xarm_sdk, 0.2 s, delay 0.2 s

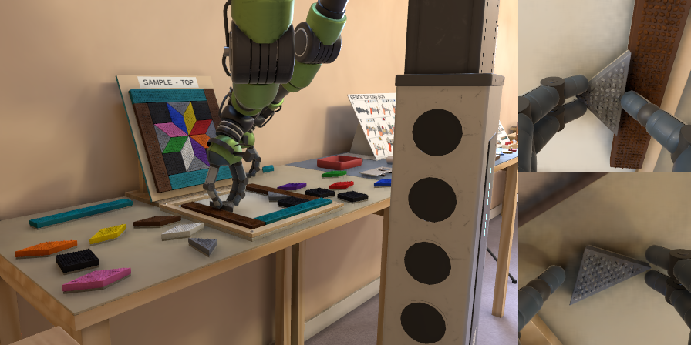R 587 -454 14, 9 -7 -99, -58 -81 0, 67, tips 0 -43 145, 12 42 147, -12 42 146. L 371 -71 35, 0 0 -100, 21 98 0, 27, tips 0 23 145, 12 -22 147, -12 -22 146. Base. Camera -226 751 303, 51 -84 -20, -85 -52 0
right.set_servo_cartesian([587.4, -454.0, 13.7, 179.8, -6.2, -35.5])
right.set_gripper_position(453)
right.move_thumb(0.0, -42.6, 145.1)
right.move_index(11.5, 41.7, 146.7)
right.move_middle(-11.5, 41.7, 146.5)
left.set_servo_cartesian([371.3, -71.4, 34.5, -179.8, 0.0, 167.9])
left.set_gripper_position(185)
left.move_thumb(0.0, 22.5, 145.0)
left.move_index(11.5, -21.8, 146.7)
left.move_middle(-11.5, -22.3, 146.3)
base.move(0.0, 0.0, 0.0)

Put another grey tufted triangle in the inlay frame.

right.set_servo_cartesian([586.0, -453.7, 12.1, 179.8, -6.2, -35.5])
right.set_gripper_position(360)
right.move_thumb(0.0, -34.5, 145.1)
right.move_index(11.5, 33.9, 146.7)
right.move_middle(-11.5, 33.8, 146.5)
left.set_servo_cartesian([371.5, -71.2, 34.3, -179.8, 0.0, 167.9])
left.set_gripper_position(86)
left.move_thumb(0.0, 13.2, 142.2)
left.move_index(11.5, -12.7, 143.9)
left.move_middle(-11.5, -15.3, 144.3)
base.move(0.1, 0.0, 0.0)
